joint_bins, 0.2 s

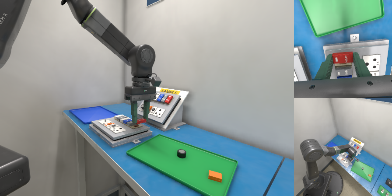R joints 36 39 86 0 55 81, 426 -350 75, 0 0 -100, -90 45 0, 41. Torso joints 453. Camera -59 -587 248, 90 40 -17, 41 -91 4

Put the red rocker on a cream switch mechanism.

120 130 131 128 124 135 73 128
